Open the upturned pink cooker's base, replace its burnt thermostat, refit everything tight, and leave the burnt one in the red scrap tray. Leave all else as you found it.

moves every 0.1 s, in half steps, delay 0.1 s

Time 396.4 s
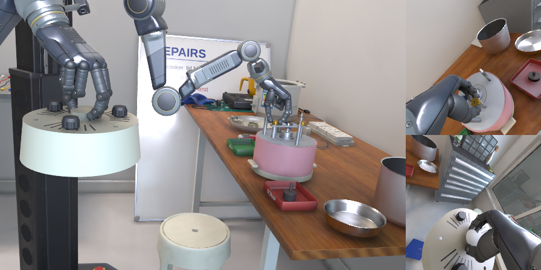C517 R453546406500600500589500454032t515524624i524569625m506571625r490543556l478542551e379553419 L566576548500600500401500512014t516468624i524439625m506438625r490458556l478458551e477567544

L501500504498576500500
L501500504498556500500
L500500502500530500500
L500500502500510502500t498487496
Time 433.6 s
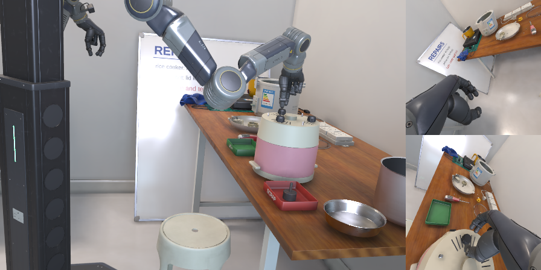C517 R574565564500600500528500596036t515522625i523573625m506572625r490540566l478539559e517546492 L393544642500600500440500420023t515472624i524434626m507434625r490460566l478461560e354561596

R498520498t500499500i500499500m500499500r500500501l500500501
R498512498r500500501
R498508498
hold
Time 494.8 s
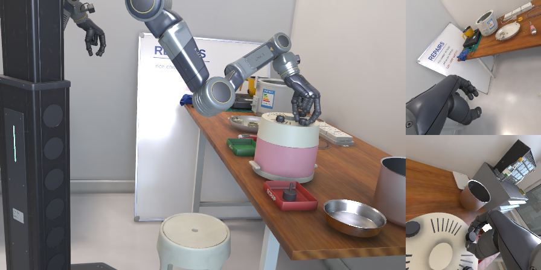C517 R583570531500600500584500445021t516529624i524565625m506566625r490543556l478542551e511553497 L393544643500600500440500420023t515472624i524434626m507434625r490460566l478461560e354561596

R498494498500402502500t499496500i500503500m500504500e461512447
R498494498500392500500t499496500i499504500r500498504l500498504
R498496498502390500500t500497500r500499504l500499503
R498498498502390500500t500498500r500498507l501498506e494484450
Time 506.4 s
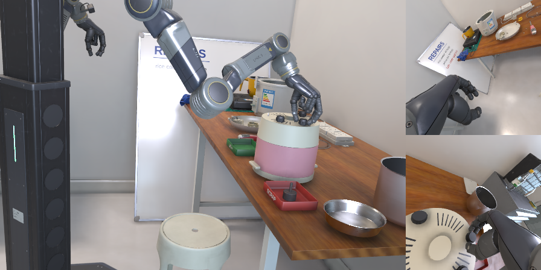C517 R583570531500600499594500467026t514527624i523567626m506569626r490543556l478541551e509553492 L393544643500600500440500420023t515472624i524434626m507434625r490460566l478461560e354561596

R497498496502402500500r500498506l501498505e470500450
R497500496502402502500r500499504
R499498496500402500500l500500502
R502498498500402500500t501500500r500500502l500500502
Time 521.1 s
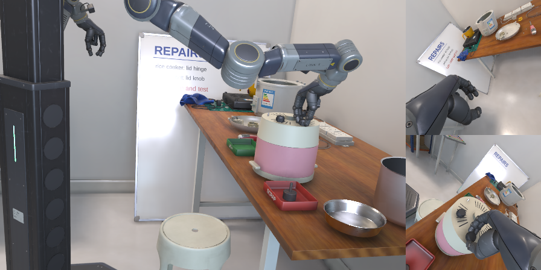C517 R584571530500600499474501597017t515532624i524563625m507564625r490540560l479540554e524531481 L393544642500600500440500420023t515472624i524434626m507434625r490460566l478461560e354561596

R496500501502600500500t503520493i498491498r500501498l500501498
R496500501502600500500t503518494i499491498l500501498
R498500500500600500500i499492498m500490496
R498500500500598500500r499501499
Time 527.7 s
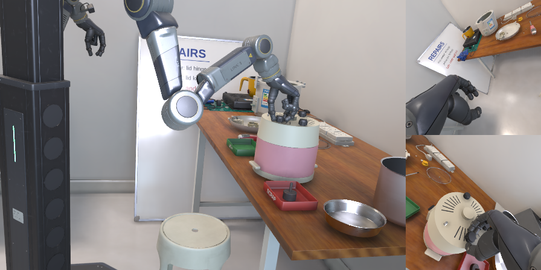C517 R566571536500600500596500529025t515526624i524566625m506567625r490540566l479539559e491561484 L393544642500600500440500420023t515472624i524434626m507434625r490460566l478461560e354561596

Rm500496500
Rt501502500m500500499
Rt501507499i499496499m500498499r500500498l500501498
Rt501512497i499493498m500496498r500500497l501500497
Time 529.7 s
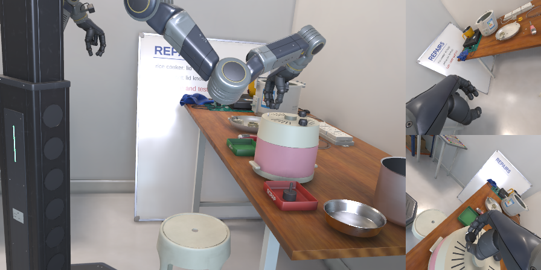C517 R562563548500600500455500589018t515529624i524563625m506562625r490543556l478542551e519539482 L393544642500600500440500420023t515472624i524434626m507434625r490460566l478461560e354561596

R491510522500416500500e553432542
R492514513500440500500e537444529
R497514505502472500500e516474514
R498510498
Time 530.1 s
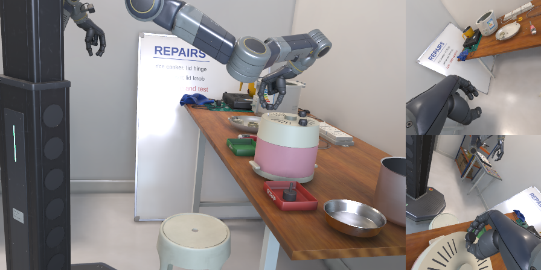C517 R561565553500600499416500554018t515529624i524563625m506562624r490543556l478542551e530526491 L393544643500600500440500420023t515472624i524434626m507434625r490460566l478461560e354561596

R498506498
R498502498
hold
hold
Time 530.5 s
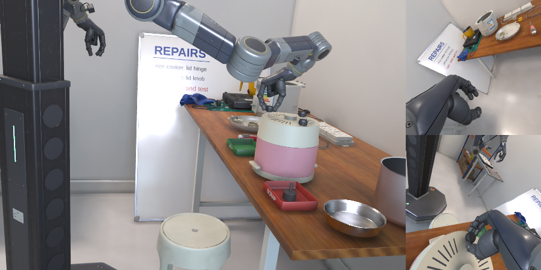C517 R561567552500600500415500553018t515529624i524563625m506562624r490543556l478542551e530526492 L393544642500600500440500420023t515472624i524434626m507434625r490460566l478461560e354561596

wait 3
R496500501
R496502503
R496504503
R498506500
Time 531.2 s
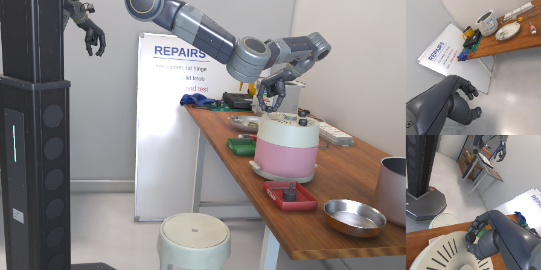C517 R561567553500600500415500553018t515529624i524563625m506562624r490543556l478542551e530526492 L393544642500600500440500420023t515472624i524434626m507434625r490460566l478461560e354561596

R498506500
R498504500t501517495
R498502498
hold
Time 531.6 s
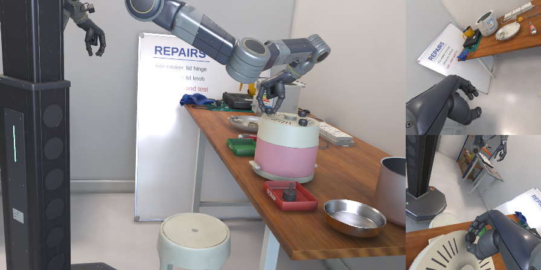C517 R561569553500600500415500553018t515529624i524563625m506562624r490543556l478542551e530527492 L393544642500600500440500420023t515472624i524434626m507434625r490460566l478461560e354561596

hold
R498502498
R498504498
R498504498
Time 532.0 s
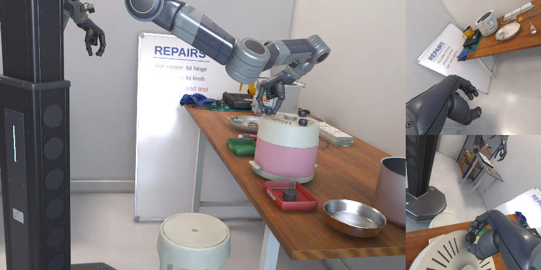C517 R561569553500600500415500553018t514529624i524563625m506562624r490543556l478542551e530527492 L393544642500600500440500420023t515472624i524434626m507434625r490460566l478461560e354561596

R498502498
hold
R498500498
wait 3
R500500498500504498500
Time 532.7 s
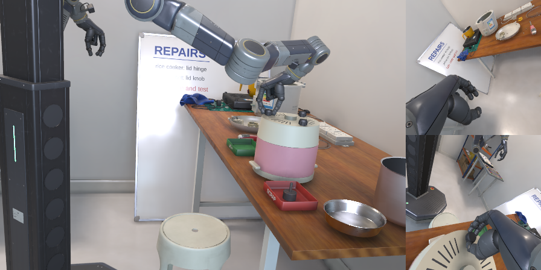C517 R560570553500600500415500553018t514530624i524563625m506562624r490543556l478542551e530527492 L393544642500600500440500420023t515472624i524434626m507434625r490460566l478461560e354561596

R500500498500522498500
R500500498500546500500
R499500496500572500500e464534449
R499500496500590500500
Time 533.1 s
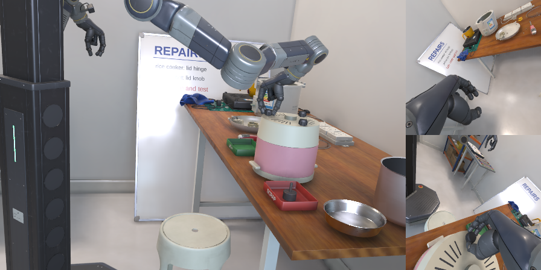C517 R561570553500600500426500567018t514530624i524563625m506562624r490543556l478542551e527530488 L393544643500600500440500420023t515472624i524434626m507434625r490460566l478461560e354561596

R499500496500598500500
R500500498500598500500
R500500498500598500500e438544465
R500500498500598498500t504516495i498489497m500492497
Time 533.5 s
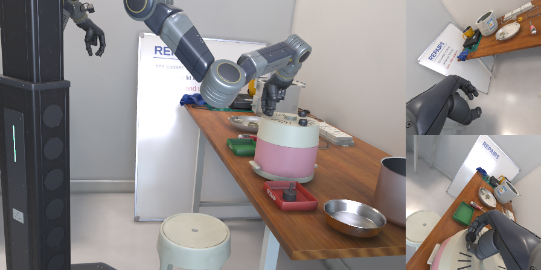C517 R561570553500600500496500600018t514530624i524563625m506563624r490543556l478542551e515541477 L393544642500600500440500420023t515472624i524434626m507434625r490460566l478461560e354561596

R500500498500598498500
R498500498500598500500
R498500498500598500500
R498500498500600500500
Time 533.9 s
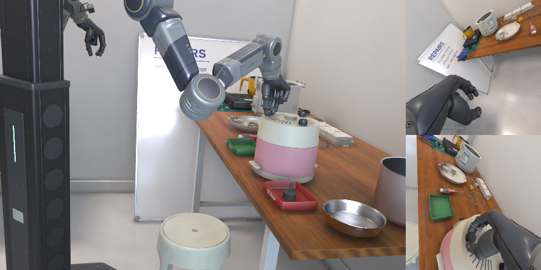C517 R560570553500600500564500577018t515530624i525563626m506562624r490543556l478542551e503550475 L393544642500600500440500420023t515472624i524434626m507434625r490460566l478461560e354561596

R498500498500600500500e503522546
R498500498498598500500
R500500498498598500500
R500500498500596500500e541494569
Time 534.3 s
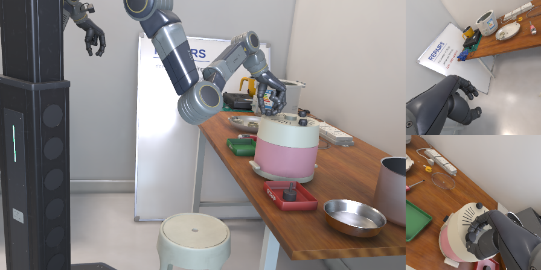C517 R560570553500600500599500514018t515530624i525563626m506562624r490543556l478542551e503555485 L393544642500600500440500420023t515472624i524434626m507434625r490460566l478461560e354561596

R498500498498582500500
R498500498498560500500
R498498498498532500500
R498498498500510500500
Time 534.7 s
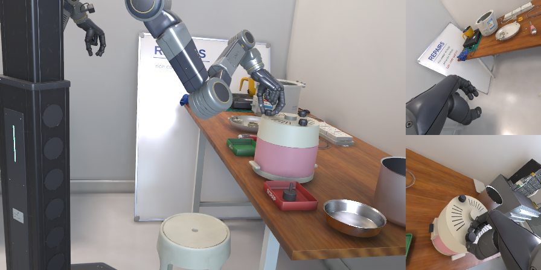C517 R560570553501600500592500461018t515530624i524563626m506562624r490543556l478542551e509554497 L393544643500600500440500420023t515472624i524434626m507434625r490460566l478461560e354561596

R500500498500502500500
hold
hold
hold
Rm500494497
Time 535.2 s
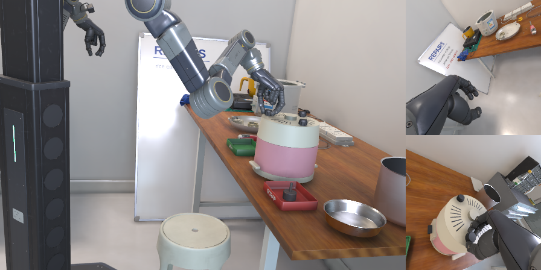C517 R560570553500600500591499459018t515529624i524562626m506562624r490543556l478542551e510554499 L393544643500600500440500420023t515472624i524434626m507434625r490460566l478461560e354561596

R498498498500498500500t501508498i499495499m500497499
R496498501500494500500t500501500i500500501m500500501
R496498501500482500500t500498500i500501500m500501500
R496498499500466502500t500497500i500502499m500502499
R496496499500446502500t500496500i500503499m500503499e483502456
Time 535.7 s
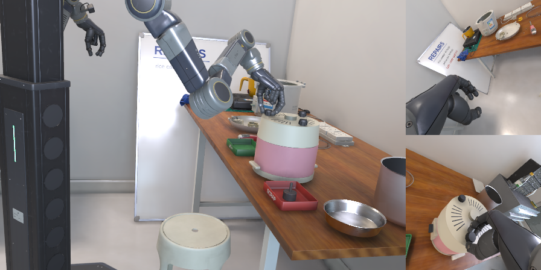C517 R560570553501600499594499465021t515528624i525564627m506563625r490543556l478542551e509554497 L393544642500600500440500420023t515472624i524434626m507434625r490460566l478461560e354561596

R498494498500422500500t500496500i499507499m500505500r500499502l500499501
R498494498502408500500i499505499m501505500r500496503l501498505e467500434
R497496496502404500500i499503500r500499505l500499503
R499498496500402500500r500499503l501498504
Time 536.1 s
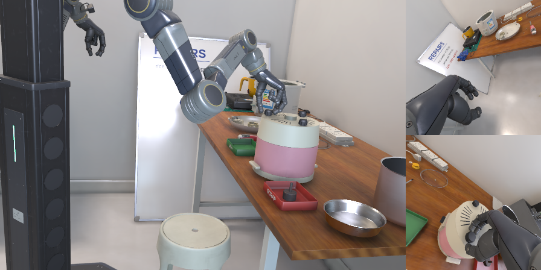C517 R560569553500600499598500518031t515524624i524570625m506569625r490541558l478541553e504555486 L393544643500600500440500420023t515472624i524434626m507434625r490460566l478461560e354561596

R502498498500402500500r500501505l501498503e502472449
R502498498502402500500i500499500m500500501l501499503
R501498496502402502500r500501503
R501498496502402502500r500500502l500500502
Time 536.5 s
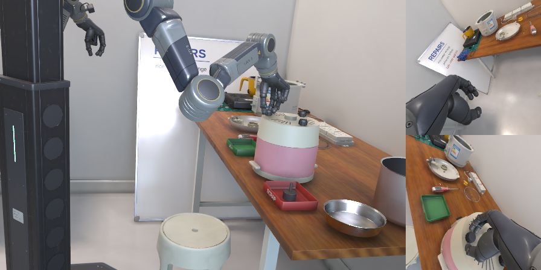C517 R560569553500600499561501580032t515524624i524571625m507571625r490541563l479539557e503550475 L393544642500600500440500420023t515472624i524434626m507434625r490460566l478461560e354561596

R502498498502402500500
R502498498500402500500r500499501l500500501
R500498500500402500500r500499501
R498498500502402500500e566446544
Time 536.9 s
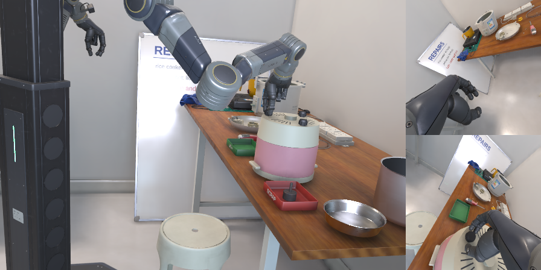C517 R561569552500600499492501600032t515523624i524570625m507571626r490541565l479539559e514540476 L393544642500600500440500420023t515472624i524434626m507434625r490460566l478461560e354561596

R498500500502402500500
R500500500500412500500
R500504500500430500500
R498504500500456500500
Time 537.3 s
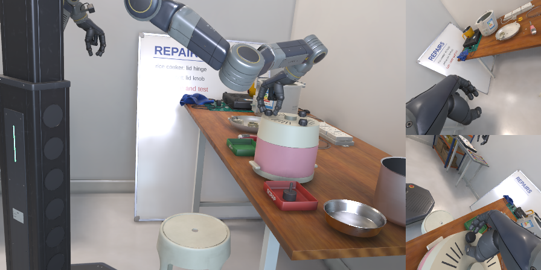C517 R561569553500600500429500570032t515523624i524570625m507571626r490540566l479539559e527530487 L393544642500600500440500420023t515472624i524434626m507434625r490460566l478461560e354561596

R498500498500480500500
hold
hold
hold
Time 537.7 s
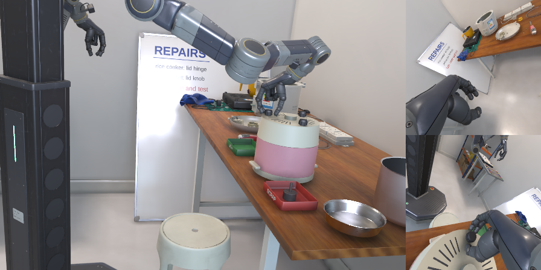C517 R561570553499600500416500554032t515523624i524570625m507571626r490540566l479539559e530527492 L393544642500600500440500420023t515472624i524434626m507434625r490460566l478461560e354561596

R498500500t500504500i500495500m500494500
hold
Rt500504500i500495500m500494500
Rt500503501i500499500m500499500
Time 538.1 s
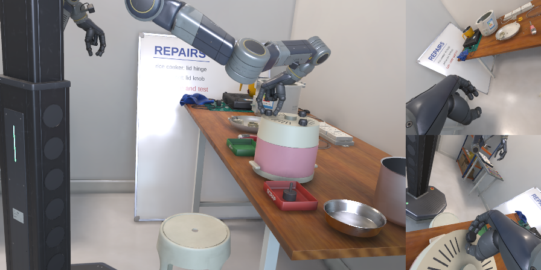C517 R561570553500600500416500554025t515527624i524567626m507566626r490540566l479539559e530527492 L393544642500600500440500420023t515472624i524434626m507434625r490460566l478461560e354561596

Rt500503500m500500499
Rt501500500i500498500m500497499
Rt501505498i499495499m500494498r500500499l500500499
Rt501509497i499493498m499492498r500500497l501500497
R498498498500512498500t501511497i499492498m499492497e496500486
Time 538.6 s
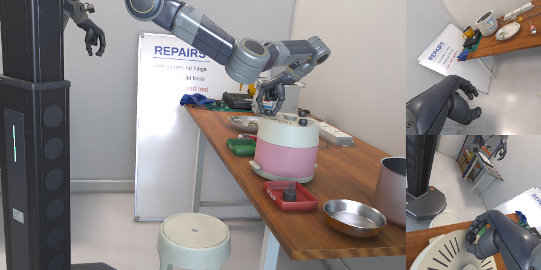C517 R561570553500600500416500554020t515530624i524565626m507565626r490540565l479539559e530527492 L393544643500600500440500420023t515472624i524434626m507434625r490460566l478461560e354561596

R498498498500536498500t501512497i499492498m499492497r500500497l501501497
R497498496500560500500t501513496r500500497l501501497
R497498496500582500500t502515496i499492498m500492497r500500497
R497500496500594500500t503516495r500500497l500500498e442548440
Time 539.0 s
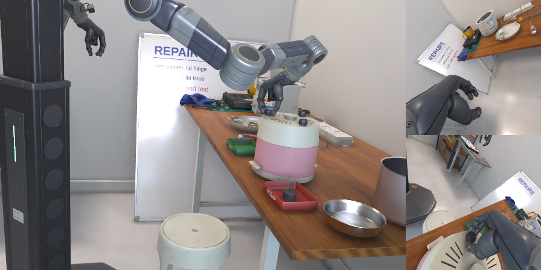C517 R561570553500600499438501578019t514530624i524564625m506563625r490540561l479540555e526530486 L393544642500600500440500420023t515472624i524434626m507434625r490460566l478461560e354561596

R497500496500598498500i499491497r500500497l500500498
R497500496500598498500i498491497
R496500499502598500500m500491496r499501498l500501498
R496498499500598500500e445540484
